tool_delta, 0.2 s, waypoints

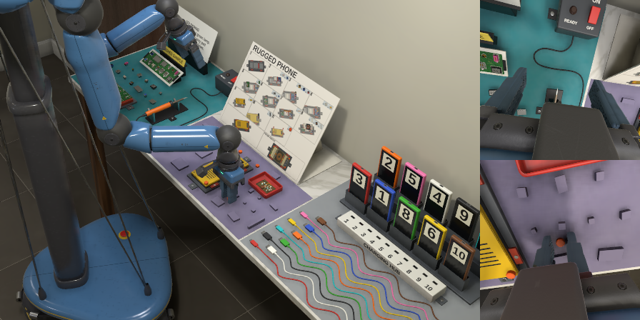R -34 1421 1513, 0 100 0, 60 0 -80, 22. L -167 1267 2048, 32 94 12, 60 -11 -79, 94. Base. Camera 2235, 0 65 76, 100 0 0

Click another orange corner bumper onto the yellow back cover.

R500500499500501500478 L500500500 B500500500
